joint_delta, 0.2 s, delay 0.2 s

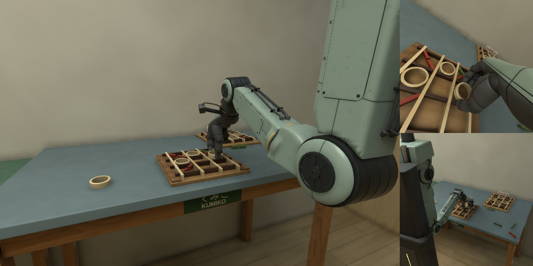R joints 12 -5 120 -5 -77 10, 534 -92 48, 4 1 -100, 93 -37 3, 48, tips 20 21 148, 31 88 150, 8 89 150, -13 51 71. Torso joints 676. Base. Camera -47 322 278, 84 -50 -22, -51 -86 0

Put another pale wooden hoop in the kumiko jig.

R487514491478476502485t500505499i500498500m500497499r500500500 B500500500
